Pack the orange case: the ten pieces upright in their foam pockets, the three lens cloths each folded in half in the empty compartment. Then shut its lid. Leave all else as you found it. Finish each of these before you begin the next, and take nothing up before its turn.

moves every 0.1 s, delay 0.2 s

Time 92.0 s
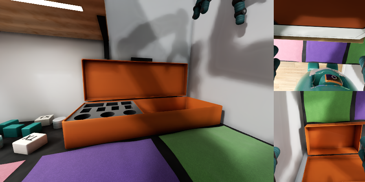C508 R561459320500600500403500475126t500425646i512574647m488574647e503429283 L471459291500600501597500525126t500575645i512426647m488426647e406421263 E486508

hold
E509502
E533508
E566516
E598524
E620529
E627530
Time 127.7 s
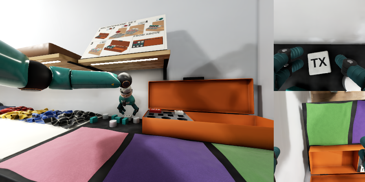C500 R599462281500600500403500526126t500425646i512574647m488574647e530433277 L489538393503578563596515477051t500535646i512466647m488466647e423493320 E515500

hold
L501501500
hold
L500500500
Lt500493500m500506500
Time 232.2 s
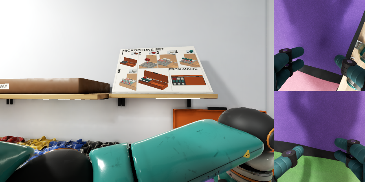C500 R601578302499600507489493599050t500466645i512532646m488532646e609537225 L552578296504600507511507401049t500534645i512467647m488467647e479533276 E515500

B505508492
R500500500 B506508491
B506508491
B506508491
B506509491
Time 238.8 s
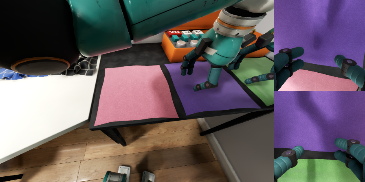C555 R604556298500600507494493600050t500466645i512532646m488532646e609515221 L555556296505600507507507400049t500534645i512467647m488467647e481511278 E517555

hold
hold
hold
hold
hold
E502500
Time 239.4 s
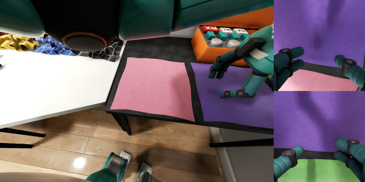C557 R613555285500600507507493600050t500466645i512532646m488532646e606514208 L563555288506600507494507400049t500534645i512467647m488467647e487510281 E525557

E515500
E532500
E540500
E531500
hold
hold
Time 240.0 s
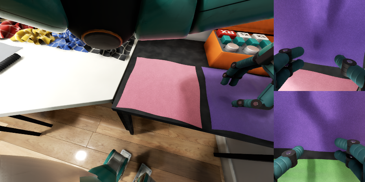C557 R619555269501600507521493598050t500466645i512532646m488532646e602514194 L571555279507600506480507402049t500534645i512467647m488467647e495510283 E533557

hold
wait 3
E498500
E483498
E455493
E421487
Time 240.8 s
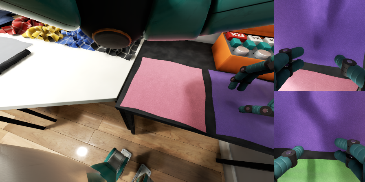C557 R620555267501600507522493597050t500466645i512532646m488532646e602514192 L572555278507600506478507403049t500534645i512467647m488467647e495510283 E534557

E391481
E371478
E366477
E376479
E400483
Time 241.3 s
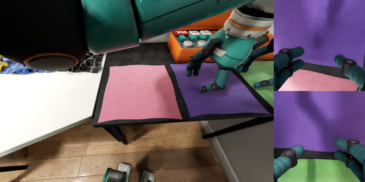C552 R588557318498600506473493596050t500466645i512532646m488532646e608516243 L540557305503600508528507404049t500534645i512467647m488467647e471512272 E505552

E435489
hold
hold
hold
hold
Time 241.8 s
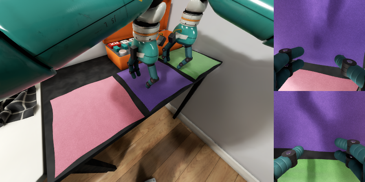C548 R543558344496600505435493576050t500466645i512532646m488532646e592517285 L505558313499600509565507425049t500534645i512467647m488467647e456514254 E480548

hold
hold
R499504501499501499500 L498504502499501500500
R498508501498502499500 L496508504497502500500e497494504
R497512502498503498500 L493512506496503500500e495490507
R497515503498503498500 L491514507495503500500e496488508
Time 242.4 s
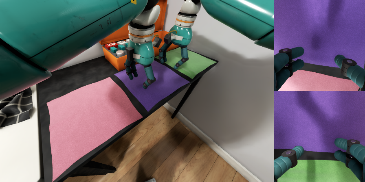C548 R541560345497600503436495576050t500466645i512532646m488532646e591518287 L504560313500600507565505424049t500534645i512467647m488467647e456512254 E480548

R497514502498503498500 L492513506496503500500e498489507
R498510501498502498500 L495509504497502500500e499492505
R499504501499501499500 L498504502
R499502500
L500500500
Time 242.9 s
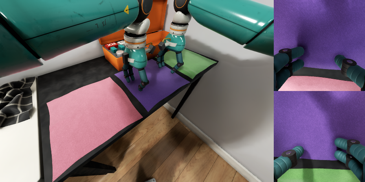C548 R540566346500600500439500579050t500466645i512532646m488532646e587518288 L501566316500600500561500421049t500534645i512467647m488467647e455508258 E480548

hold
L500501500
R500502500 L500503501
R500504500 L500505501500501499500
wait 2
R501502500
